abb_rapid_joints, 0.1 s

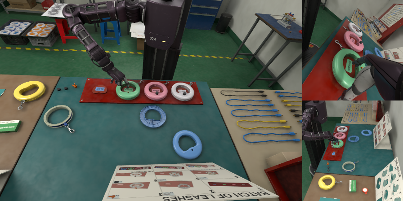R joints 71 71 -98 127 92 -43 -44, 328 -151 50, 4 -1 -100, -1 100 -1, 81, tips 12 -10 103, 20 89 104, 6 90 105, -8 34 55, -18 33 50. Torso joints 649. Base. Camera 864 138 648, -63 -11 -77, -28 95 10
MoveAbsJ [70.7,70.9,-98.0,127.4,92.2,-43.1,-44.4], vmax, fine, tool0;
g_MoveTo 80.6;
Set_thumb [12.3,-10.4,103.3];
Set_index [20.2,88.6,104.5];
Set_middle [5.6,90.0,105.4];
Set_ring [-8.0,34.2,55.0];
Set_little [-18.2,33.2,49.7];
Set_torso [648.9];
Set_base [0.0,0.0,0.0];

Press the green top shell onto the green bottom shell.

MoveAbsJ [70.8,69.0,-97.3,127.8,92.3,-43.3,-41.9], vmax, fine, tool0;
Set_thumb [12.4,-10.4,103.3];
Set_index [20.3,89.7,104.4];
Set_middle [5.6,89.9,105.0];
Set_ring [-8.0,34.2,55.1];
Set_little [-18.1,33.2,49.7];
